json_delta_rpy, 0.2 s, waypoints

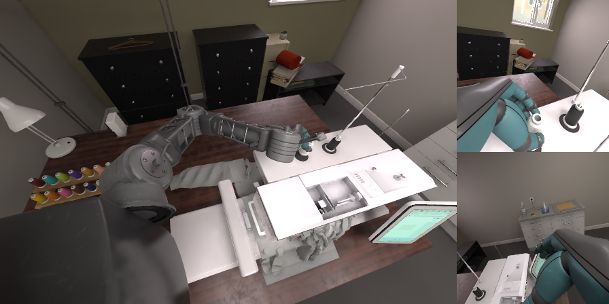R 511 -66 693, 16 71 -69, 98 -22 -1, 96, tips 15 -12 123, 21 106 124, 4 106 125, -13 107 122. L 544 320 409, 68 -20 -71, -27 -96 1, 24, tips 15 -27 124, 24 -65 125, 6 -66 125, -10 -40 60. Base. Camera 179 69 846, 15 55 -82, 97 -26 0

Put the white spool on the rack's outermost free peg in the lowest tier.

{"left": {"position": {"x": 0.3, "y": 0.5, "z": 31.0}, "grip": 0.10, "thumb": {"thumb_x": 1.1, "thumb_y": -15.1, "thumb_z": -4.7}, "index": {"index_x": -1.3, "index_y": 8.3, "index_z": -2.2}, "middle": {"middle_x": -0.2, "middle_y": 7.1, "middle_z": -2.6}, "ring": {"ring_x": 0.0, "ring_y": -1.0, "ring_z": -2.4}}}
